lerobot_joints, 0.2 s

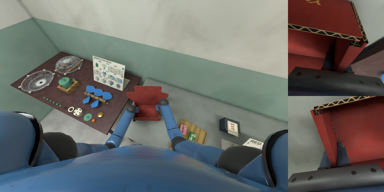R joints -13 8 77 -1 -79 11, 492 -124 22, 11 1 -99, -3 100 1, 13. L joints -16 -2 86 -8 -61 21, 493 126 24, 40 2 -92, -4 100 0, 13. Torso joints 777. Base. Camera 97 4 911, 54 4 -84, 7 -100 0
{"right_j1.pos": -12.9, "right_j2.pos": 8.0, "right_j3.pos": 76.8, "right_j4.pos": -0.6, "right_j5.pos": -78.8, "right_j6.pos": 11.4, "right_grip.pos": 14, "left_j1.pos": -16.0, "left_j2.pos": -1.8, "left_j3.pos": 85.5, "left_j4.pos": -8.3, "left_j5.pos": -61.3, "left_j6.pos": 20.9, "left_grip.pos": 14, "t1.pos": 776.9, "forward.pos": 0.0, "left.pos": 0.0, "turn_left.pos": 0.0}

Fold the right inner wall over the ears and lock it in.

{"right_j1.pos": -13.6, "right_j2.pos": 8.2, "right_j3.pos": 76.4, "right_j4.pos": -1.5, "right_j5.pos": -78.7, "right_j6.pos": 12.3, "right_grip.pos": 0, "left_j1.pos": -15.8, "left_j2.pos": -1.8, "left_j3.pos": 84.9, "left_j4.pos": -7.9, "left_j5.pos": -60.8, "left_j6.pos": 20.8, "left_grip.pos": 0, "t1.pos": 776.4, "forward.pos": 0.0, "left.pos": 0.0, "turn_left.pos": 0.0}
